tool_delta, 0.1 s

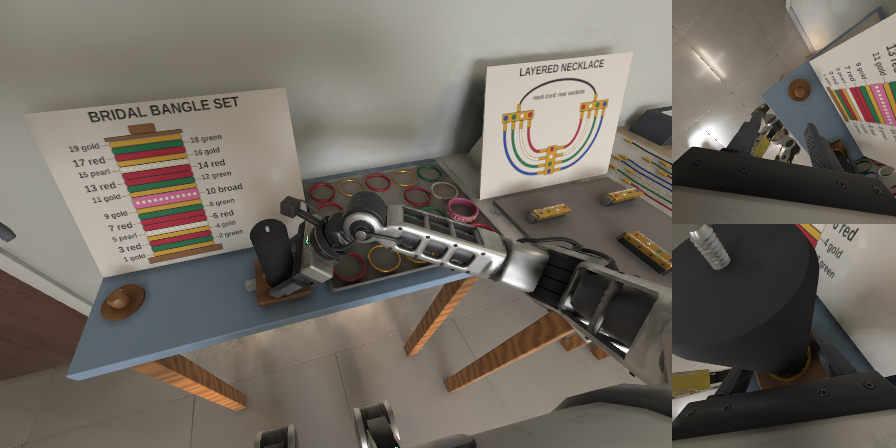R -105 422 258, -70 71 0, 0 0 100, 79. L -410 225 162, 0 100 0, 56 0 83, 60. Base. Head -11 48. Camera 452, 0 75 67, 100 0 0

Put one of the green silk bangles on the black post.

R497501492 B500500500
